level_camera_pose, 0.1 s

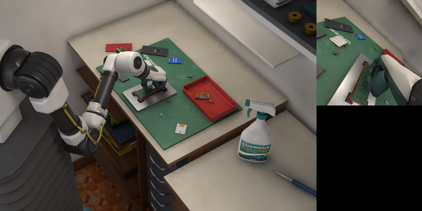R -26 1251 1261, 0 100 0, 84 0 54, 1, tips 18 34 106, 19 56 108, 6 44 65, -9 41 58, -21 40 52. Base. Camera 2172, -1 73 68, 100 1 0
R493813565500600500584500554001t500500500i500500500m500500500r500500500l500500500 B500500500

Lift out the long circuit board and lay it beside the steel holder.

R493812565500600500584500554000t502514492i502486491m500501498r499501498l500501499
